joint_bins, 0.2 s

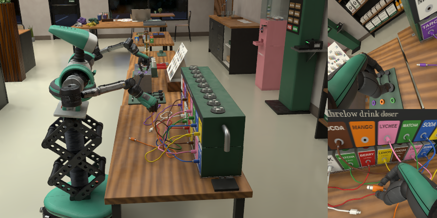R joints 61 95 -51 131 65 -57 93, 476 -309 185, 23 44 -87, 80 -60 -9, 4, tips 15 31 125, 17 56 127, 7 45 63, -11 43 56, -23 42 50. L joints 99 83 -69 123 73 -84 49, 472 327 265, 0 1 -100, -98 -18 -1, 13, tips 15 -27 124, 15 -67 126, 7 -44 74, -10 -40 66, -21 -39 59. Torso joints 226. Base. Camera 309 -2095 875, 12 93 -36, 99 -13 -2

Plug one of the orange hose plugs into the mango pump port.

133 89 135 116 102 75 172 0 128 128 128 128 128 128 128 128 128 128 128 128 128 128 128 128 128 128 128 128 128 128 35 128 128 128 128 128 128 128 128 128 128 128 128 128 128 128 128 128 128 128
